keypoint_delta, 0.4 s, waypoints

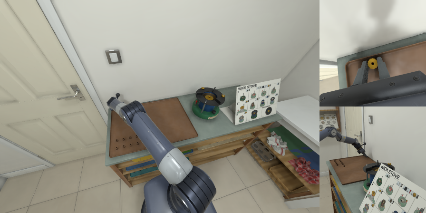R -349 726 694, -14 82 55, 97 -1 26, 25. Base. Head -16 45. Camera 747, 0 71 70, 100 0 0

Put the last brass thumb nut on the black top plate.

R630420484527500506480501492 B500500500
